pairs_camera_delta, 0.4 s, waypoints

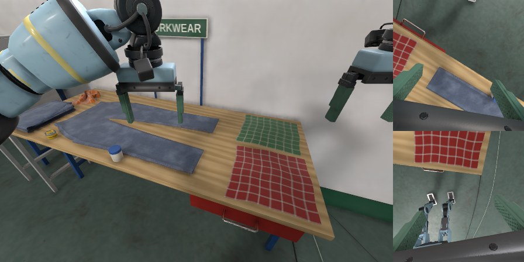R 344 -33 339, 0 82 57, 100 0 0, 110. L -100 -33 393, 0 82 57, -100 0 0, 110. Base. Head 0 35. Camera 1412, 0 -82 -57

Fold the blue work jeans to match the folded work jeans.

R: position x=+0 y=+0 z=+0 | L: position x=+0 y=+0 z=+0 | base forward=+31 left=+49 turn_left=-1.2 | head pan=-0.1 tilt=+0.1
